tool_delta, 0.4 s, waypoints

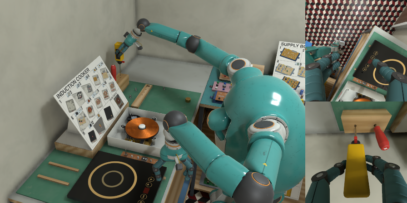R -189 726 1625, -61 77 20, -30 1 -96, 35, tips 0 -26 145, 12 26 146, -12 26 146. L 74 778 708, 1 100 0, -99 1 -12, 78, tips 0 48 146, 12 -47 147, -12 -47 147. Base. Camera 976, 0 55 83, 100 -1 0

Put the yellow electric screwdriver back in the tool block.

R510500512500500500485t500538480i500471489m500470488 L500500500500500500501t500500500i500500500m500499500
